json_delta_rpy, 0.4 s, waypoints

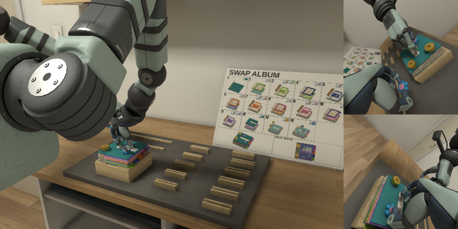R 406 -24 100, 0 0 -100, 34 94 0, 19, tips 14 18 91, 14 61 92, 5 37 62, -9 34 55. L 494 77 113, -1 0 -100, -14 99 0, 11, tips 14 -23 91, 15 -54 92, 5 -38 54, -8 -35 48. Base. Camera -209 -526 470, 83 45 -33, 47 -88 -3

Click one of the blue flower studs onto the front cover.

{"right": {"position": {"x": 0.2, "y": -0.1, "z": 0.1}, "grip": 0.22, "thumb": {"thumb_x": 0.6, "thumb_y": 0.3, "thumb_z": 0.0}, "index": {"index_x": -0.2, "index_y": -0.7, "index_z": -0.1}, "middle": {"middle_x": 0.0, "middle_y": 0.0, "middle_z": -0.6}, "ring": {"ring_x": 0.0, "ring_y": 0.0, "ring_z": 0.1}}, "left": {"position": {"x": -0.1, "y": -0.1, "z": 0.1}, "rotation": {"roll": -0.1, "pitch": -0.5, "yaw": 0.7}, "grip": 0.00, "thumb": {"thumb_x": 0.5, "thumb_y": -2.7, "thumb_z": -1.3}, "index": {"index_x": 0.0, "index_y": 5.0, "index_z": -3.0}, "middle": {"middle_x": 0.0, "middle_y": 0.0, "middle_z": -0.1}, "ring": {"ring_x": 0.0, "ring_y": -0.3, "ring_z": 0.5}}, "base": {"forward": -0.1, "left": 0.0, "turn_left": 0.0}}
